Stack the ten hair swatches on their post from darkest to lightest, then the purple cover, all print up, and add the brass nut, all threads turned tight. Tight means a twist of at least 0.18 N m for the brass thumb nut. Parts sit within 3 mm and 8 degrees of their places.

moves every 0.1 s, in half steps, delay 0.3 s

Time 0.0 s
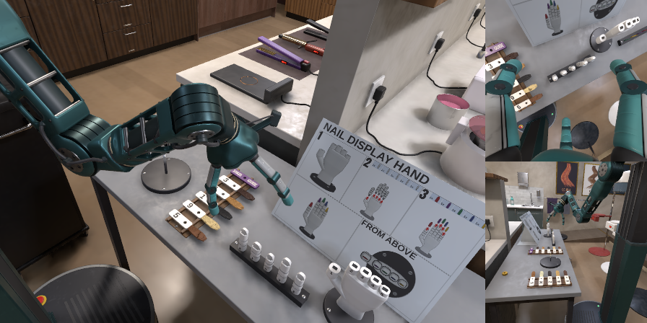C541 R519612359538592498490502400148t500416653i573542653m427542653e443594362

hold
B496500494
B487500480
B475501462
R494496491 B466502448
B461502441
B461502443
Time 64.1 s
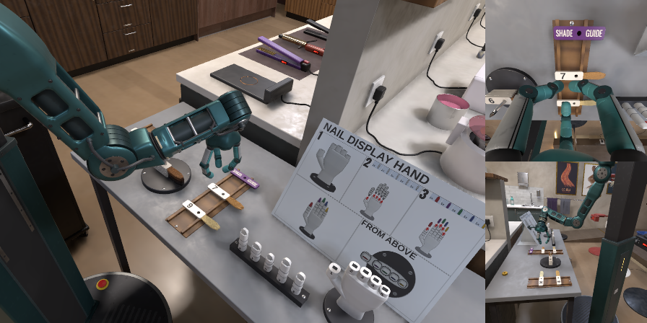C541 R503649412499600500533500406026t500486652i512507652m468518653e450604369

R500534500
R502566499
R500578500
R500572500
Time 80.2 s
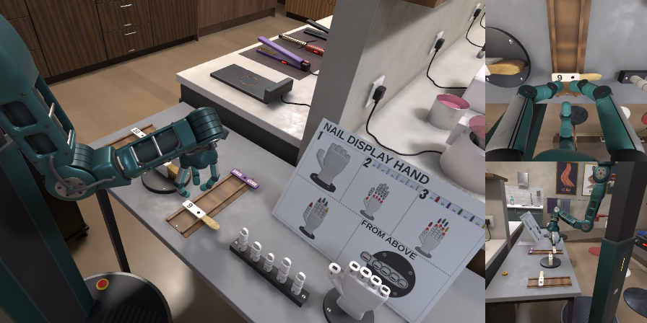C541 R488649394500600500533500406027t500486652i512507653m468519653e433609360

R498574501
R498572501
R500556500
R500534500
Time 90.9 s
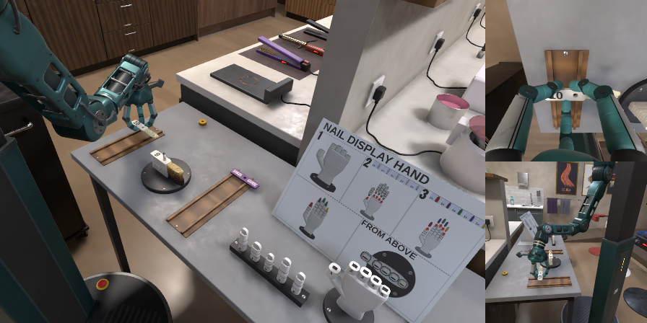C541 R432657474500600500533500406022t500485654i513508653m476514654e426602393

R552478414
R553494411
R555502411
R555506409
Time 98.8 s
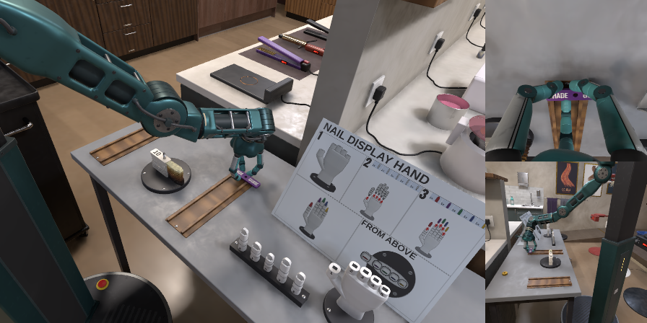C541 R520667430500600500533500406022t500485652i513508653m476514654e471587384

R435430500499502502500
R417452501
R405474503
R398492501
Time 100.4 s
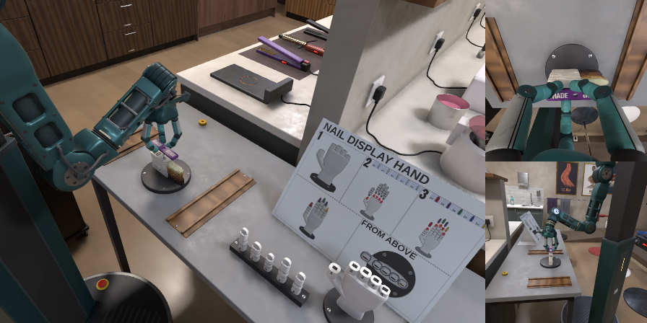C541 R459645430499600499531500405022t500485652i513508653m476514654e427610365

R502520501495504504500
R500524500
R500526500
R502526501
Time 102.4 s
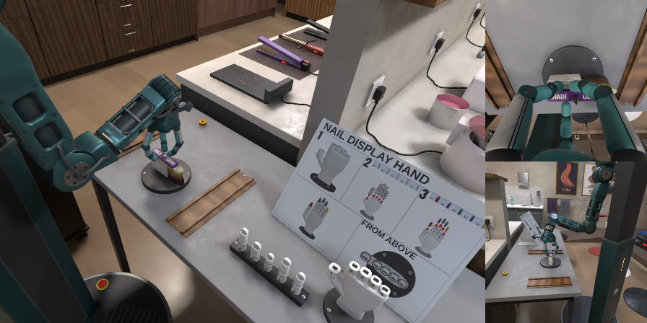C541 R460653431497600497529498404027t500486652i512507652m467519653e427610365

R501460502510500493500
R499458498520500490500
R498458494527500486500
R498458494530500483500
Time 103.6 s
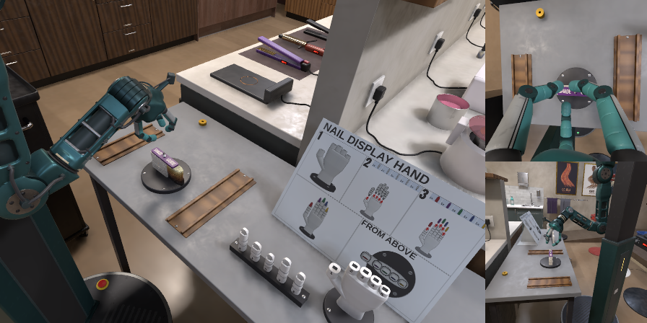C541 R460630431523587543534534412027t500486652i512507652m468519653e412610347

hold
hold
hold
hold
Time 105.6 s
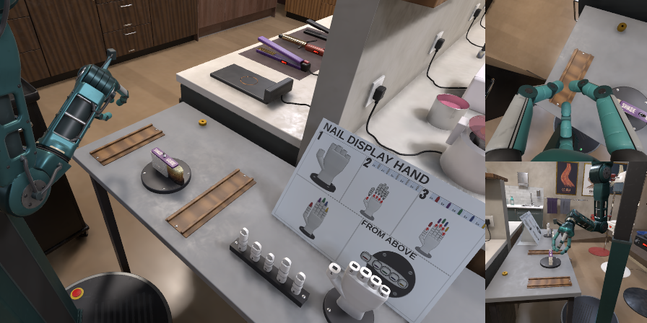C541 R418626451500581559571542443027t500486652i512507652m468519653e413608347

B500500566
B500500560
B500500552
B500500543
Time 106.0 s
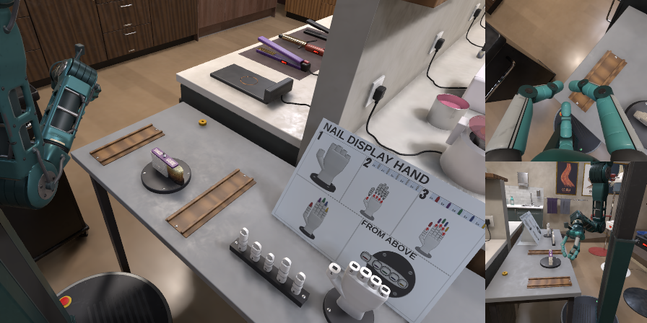C541 R397626453487581557582542461027t500486652i512507652m468519653e415608350

B500500534
B500500524
B500500514
R503500500
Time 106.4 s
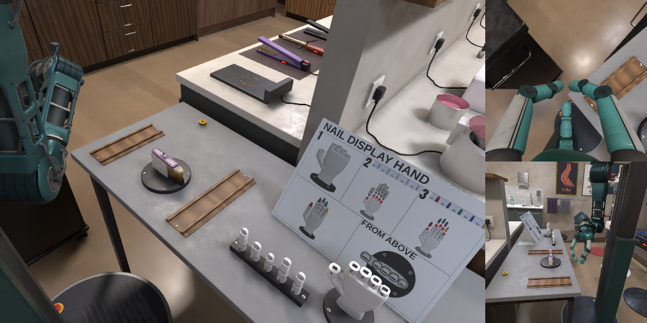C541 R383626452478581555587542473027t500486652i512507652m468519653e416608353

hold
hold
hold
R500502500 B500500500
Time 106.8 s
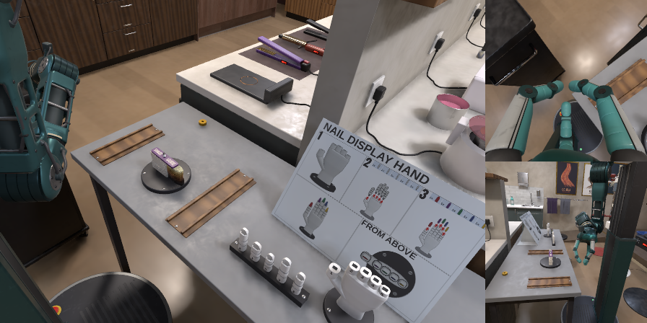C541 R380626451476581554588542477027t500486652i512507652m468519653e416608354

R500514500e500514500
R500530500e500530500
R500536500e500540500
R500530500e500534500
R500516500e500518500
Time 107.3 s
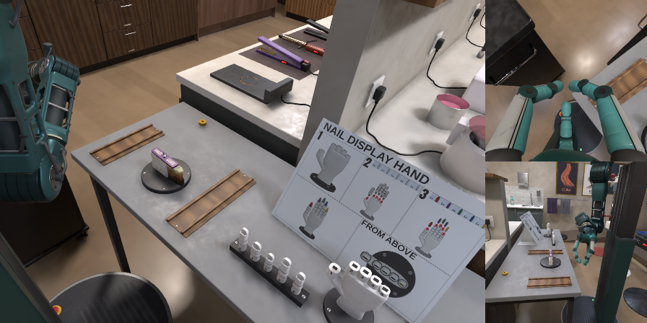C541 R380628451476581554588542477027t500486652i512507652m468519653e416609354

hold
hold
R525502513498514503500t500489500i509505500m511494500
R555504527498530506500t500484500i514508500m507496500
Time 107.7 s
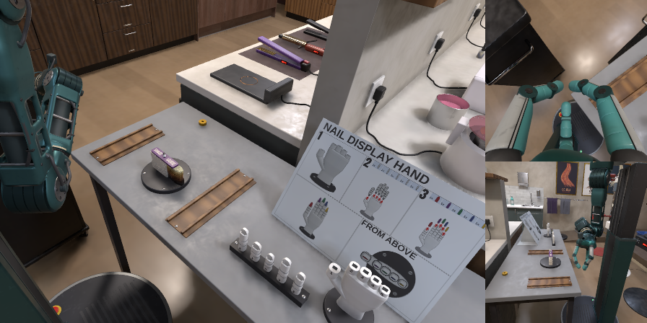C541 R380634451476581554588542477027t500486652i512507652m468519653e416616354

R579504537498540506500
R594506544498542506500
R598506548499544504500
R600506546499544504500
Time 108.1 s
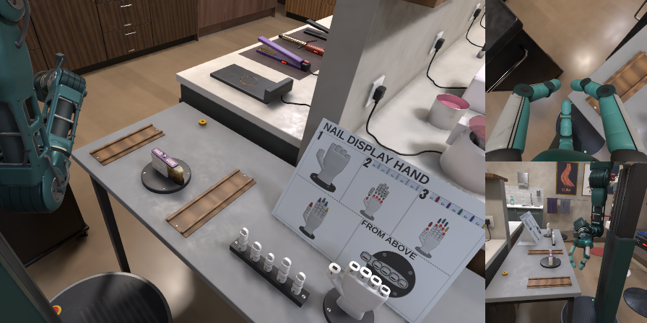C541 R385634454480581556584544467033t500478652i518510652m474515653e415616353

R598506548501542506500
R598506548501540506500
R600506549497540505500
R600506549491540506500
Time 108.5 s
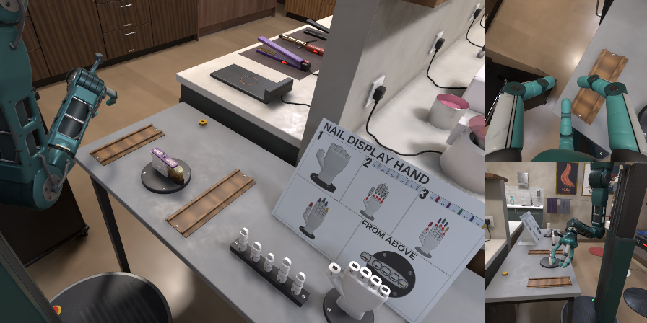C541 R407636464495581559567547442043t500470652i526515652m474515653e412617358

R600504549484538508500
R601504552475536511500
R601508552466536513500
R601510552462536515500
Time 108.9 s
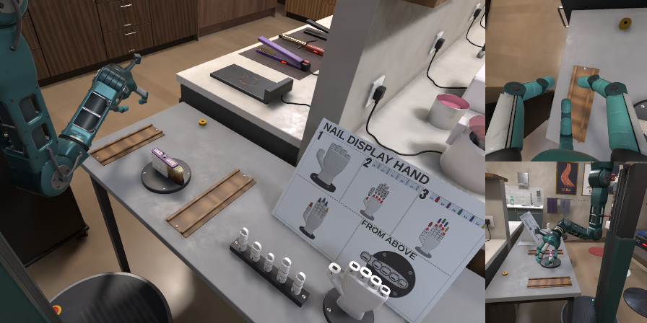C541 R429637474507583556544547424043t500470652i526515652m474515653e413618369

R599516551461534517500
R597522550464532516500
R592528546468530514500
R587532543472528512500
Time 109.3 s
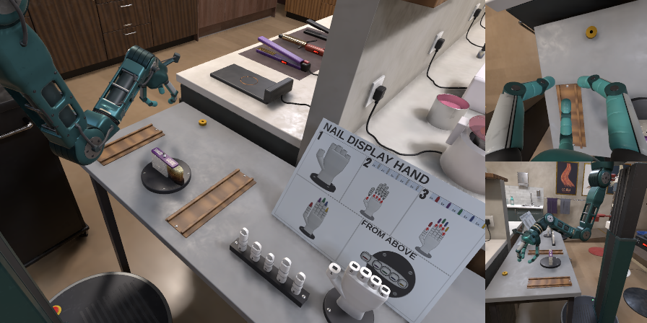C541 R451639485510594532516530406043t500470652i526515652m474515653e424615394

R575530536481528509500
R558524529491526506500
R533514516496516502500
R511504505
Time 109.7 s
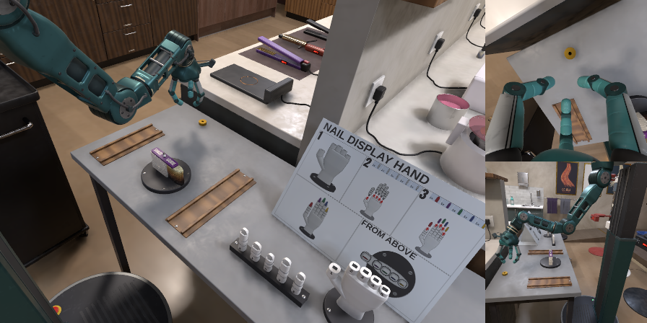C541 R472646495502600505491505401043t500470652i526515652m474515653e438601417

hold
hold
R498502499501500498500
R500504500
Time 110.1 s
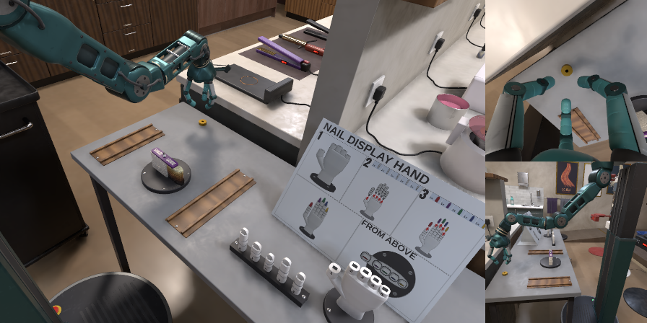C541 R480649499499600499478499402043t500470652i526515652m474515653e444594424

R502528501
R504558501
R504576498
R503576500
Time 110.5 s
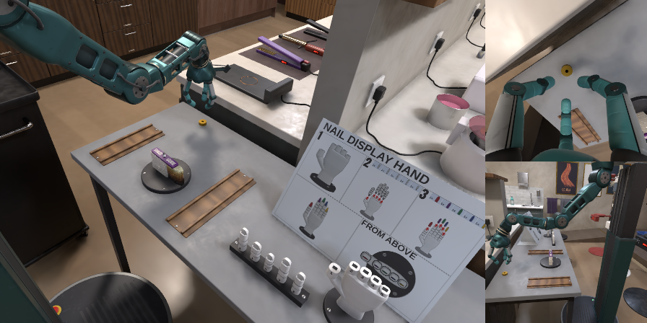C541 R480649498500600500478500402043t500470652i526515652m474515653e443594424

R502558501
R502538501
R503518500
R500506497
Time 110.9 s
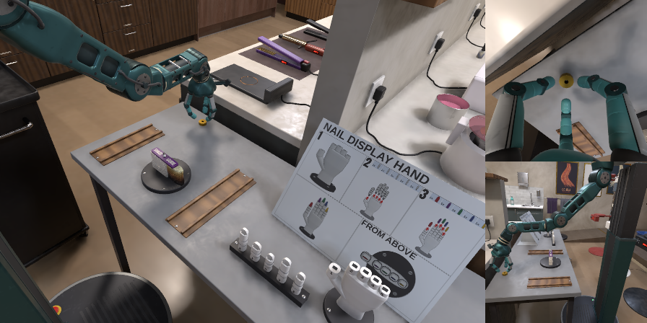C541 R481664498500600500478500402043t500470652i526515652m474515653e445592425

hold
hold
Rt500501500i499499500m502499499
Rt500507500i494497500m507496499
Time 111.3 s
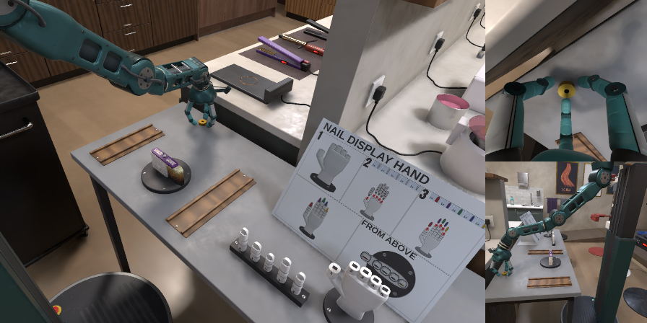C541 R481669498500600500478500402043t500470652i526515652m474515653e446590427

Rt500511500i490494500m509495500
R500500500t500502499i498499499m503498499
Rt500507497i491495496m509495496
Rt500511495i485491492m516491492
Rt500516493i480489490m520488489
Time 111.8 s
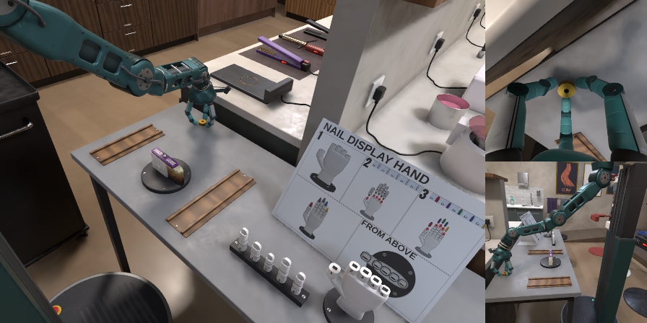C541 R481669498500600500478500402032t500476652i522513652m479512652e445590427

Rt500514494
hold
Rt500515493
hold
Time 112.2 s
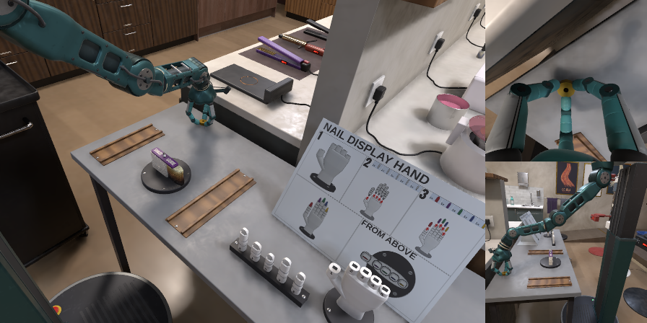C541 R481669498500600500478500402023t500480651i517510651m484509651e446590427

Ri482489490
hold
R500498500
R500484500
R500464500
R500434500
R498406499
R495406487508494496500
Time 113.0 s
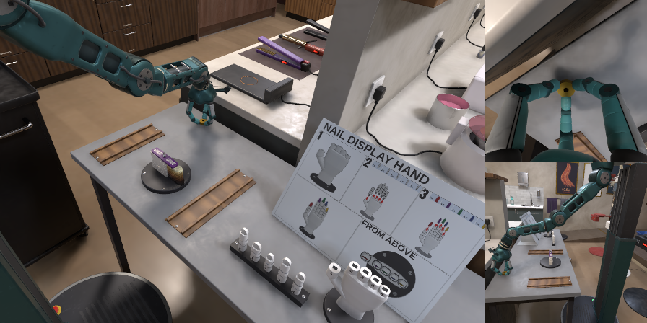C541 R481668498501600500479500402023t500480651i517510651m484509651e445591426

R493420473518484488500
R487434459523480485500
R479454433526478481500
R471478406528474478500
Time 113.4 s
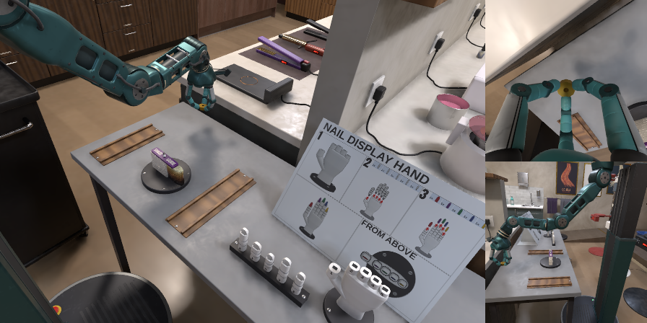C541 R480650498502600503480504402023t500480651i517510651m484509651e443596421

R467494391523474477500
R467502388515476479500
R468508389499476487500
R469508392481476499500
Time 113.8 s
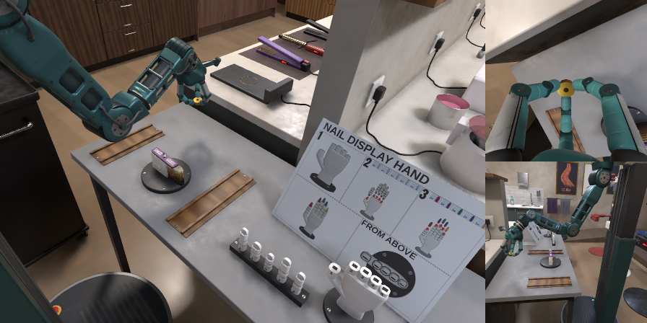C541 R476640484514596524499525403023t500480651i517510651m484509651e433611401

R469508395469476510500
R471508396462478515500
R471508393464478516500
R471506393468478517500
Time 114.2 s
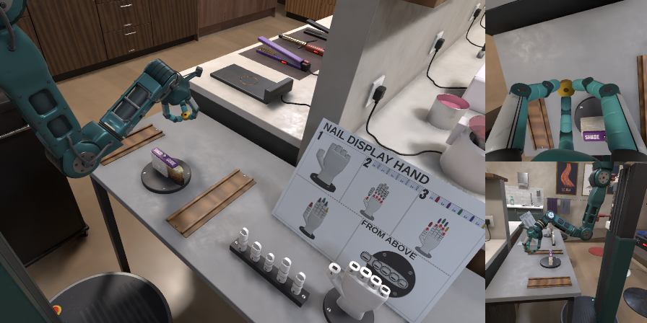C541 R469641460518594528519525405023t500480651i517510651m484509651e422617381

R474506408478478514500
R481504430486478510500
R489504460491486506500
R496502488496494502500
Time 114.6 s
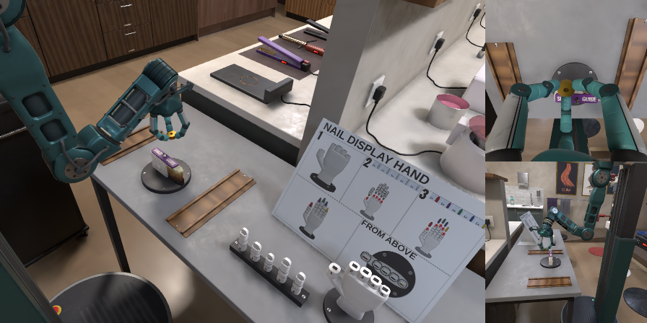C541 R462642436505600507534505406023t500480651i517510651m484509651e421617378

hold
hold
R501510498499490502500
R502520497499480502500
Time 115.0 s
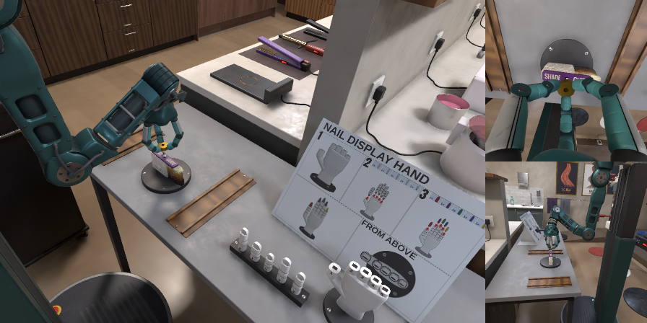C541 R460643426501600501543500410023t500480651i517510651m484509651e420618376

R501522498500484500500
R500520500
R500516500
R500510500500508500500
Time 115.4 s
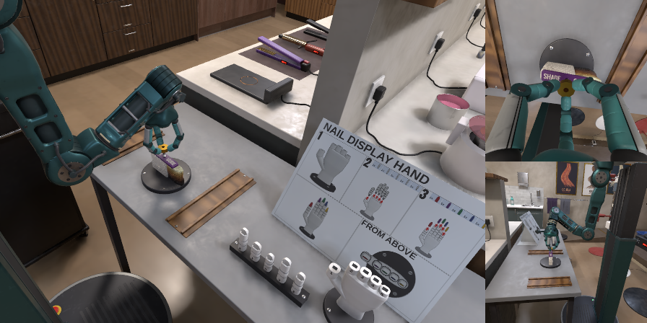C541 R460645426500600500550500413023t500480651i517510651m484509651e421618377

R500506500500540500500
R500504500500576500500
R500502500500592500500
R500502500500596500500
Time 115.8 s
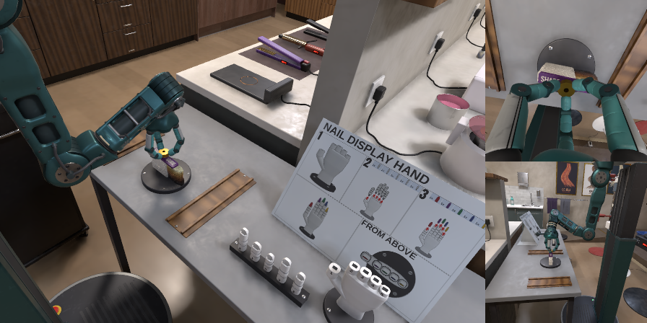C541 R460648426500600500550500414023t500480651i518510651m484509651e419618376

R500504500500596500500
R500502500500590500500
R500502500501558498500
hold
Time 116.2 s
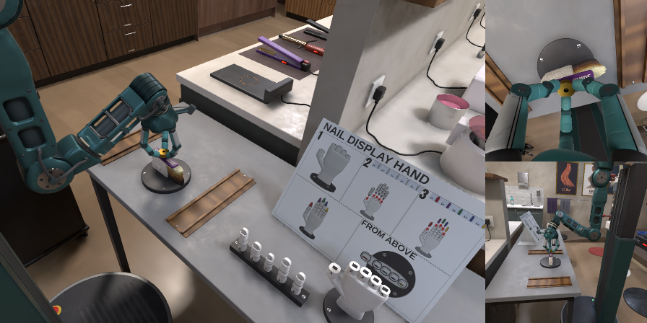C541 R460648426500600500490500400023t500480651i518510651m484509651e412618370

hold
hold
Rt500507497i490494495m510495495
Rt500499500i499500500m501500500
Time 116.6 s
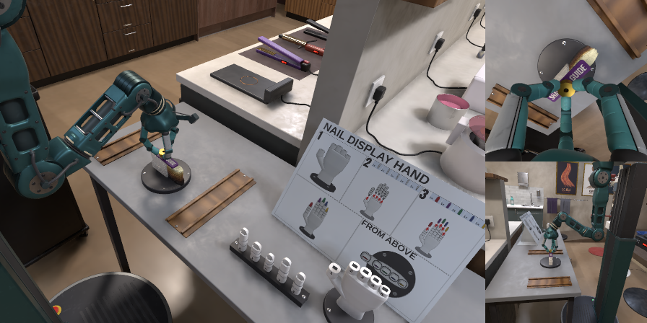C541 R460648426500600501449501414023t500480651i517510651m484509651e409618367

Ri501500500m499500500
Rt500499500i501501500m499501500
Rt500498500i502501500m498501500
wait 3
R500500500500482500500t500498500i502501500m497502500
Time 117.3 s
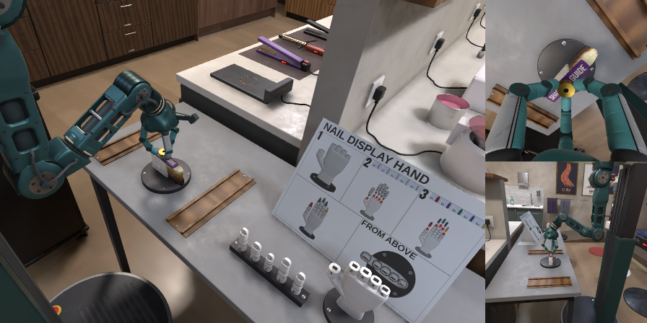C541 R460649426500600501449501414027t500478651i519511651m482511651e409618367

R500500500499448502500t500497501i502501501m497502501
R501500498499426502500i503502501m497502501
R502500501500418500500t500498501m498501501
R502500501500418500500
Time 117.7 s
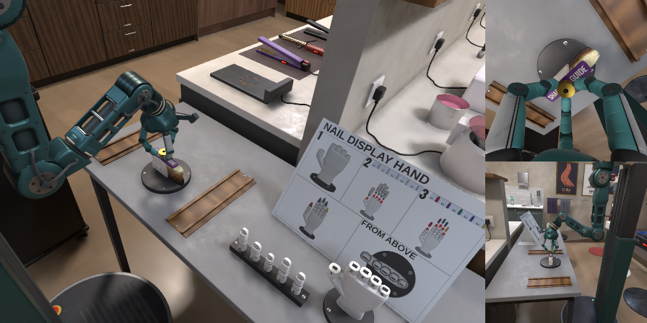C541 R460649426500600500459500409031t500476651i521512651m480512651e409618367

R502498501500418500500m499501500
R502498511500436500500
R502498531500470500500
R501498540
